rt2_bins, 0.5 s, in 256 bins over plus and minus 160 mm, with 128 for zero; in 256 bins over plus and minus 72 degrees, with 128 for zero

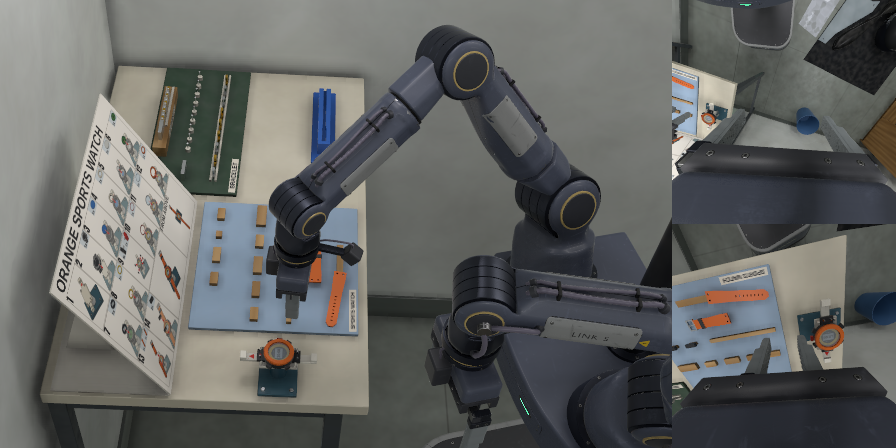R 519 -155 105, 0 0 -100, 35 94 0, 38. L 399 198 321, 0 0 -100, 0 100 0, 110. Base. Camera 763 766 1384, -21 -63 -75, -97 25 6

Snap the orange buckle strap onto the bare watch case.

0 103 86 119 128 128 59 182 128 128 128 128 128 128 0 128 128 128
